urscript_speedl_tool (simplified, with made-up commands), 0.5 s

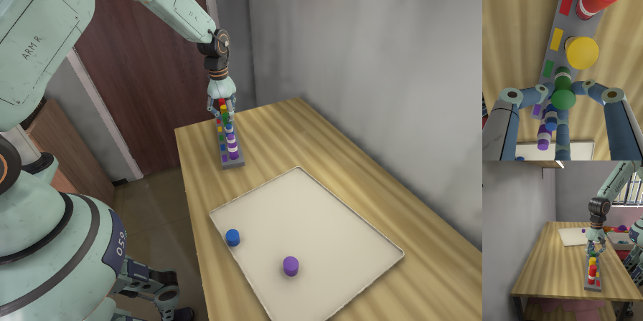R -103 444 754, 0 100 2, 100 0 -4, 26, tips 0 -20 146, 19 11 145, -18 11 145. Base. Camera 551, -7 66 75, 99 11 0

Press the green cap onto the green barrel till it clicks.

speedl(in_tool([-0.002, 0.000, 0.025, 0.00, -0.01, 0.00]), a=5)
rq_move(235)
set_thumb([0.000, 0.000, 0.000])
set_index([0.000, 0.000, 0.000])
set_middle([0.000, 0.000, 0.000])
set_base([0.000, 0.000, 0.000])
